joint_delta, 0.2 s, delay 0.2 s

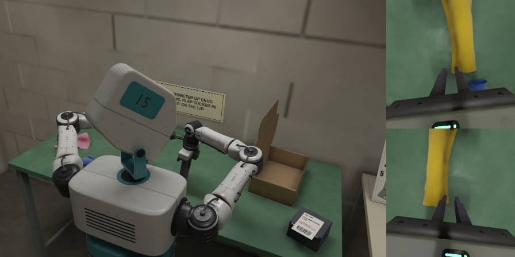R joints 102 16 -95 85 -75 82 -20, 479 -3 27, 0 14 -99, 100 -4 0, 25. L joints 106 43 -100 97 -78 89 -39, 478 203 26, 0 -2 -100, -100 3 0, 25. Torso joints 215. Camera -617 -439 901, 83 31 -47, 37 -93 5

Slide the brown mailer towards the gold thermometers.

R520496515484518526493503 L532491499480527521490503 T498
